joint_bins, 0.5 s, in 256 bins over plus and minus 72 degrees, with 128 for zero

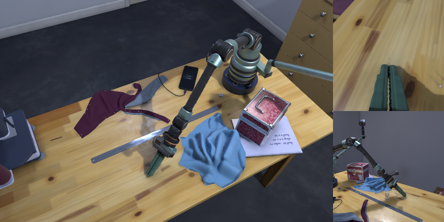R joints -22 65 73 -6 -172, 625 253 777, 68 28 -67, 28 -95 -11, 3. Camera 806 680 1771, -30 -53 -79, -89 46 3

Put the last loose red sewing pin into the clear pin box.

132 102 130 183 137 14
